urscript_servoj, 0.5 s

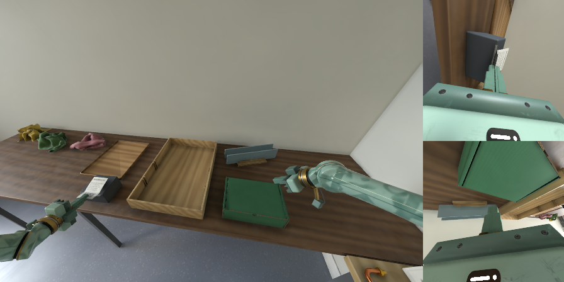R joints 70 54 -84 97 85 -43 10, 553 -205 182, 45 46 -77, -71 71 0, 0. L joints 38 74 -103 62 -76 -61 120, 408 633 85, 96 5 -29, 29 0 96, 0. Torso joints 380. Base. Head 8 37. Camera 138 12 671, 79 12 -60, 15 -99 0
servoj([1.2167, 0.9396, -1.4719, 1.6993, 1.4834, -0.7562, 0.1818]) # right
rq_move(255) # right
servoj([0.6700, 1.2920, -1.8045, 1.0837, -1.3280, -1.0645, 2.0952]) # left
rq_move(255) # left
set_torso([0.380])
set_base([0.000, 0.000, 0.0000])
set_head([0.1480, 0.6393])

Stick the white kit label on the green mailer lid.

servoj([1.2174, 0.9399, -1.4718, 1.7000, 1.4834, -0.7569, 0.1826]) # right
servoj([0.7018, 1.4404, -1.7932, 1.2799, -1.3512, -1.0085, 2.0161]) # left
set_base([0.000, 0.000, -0.0001])
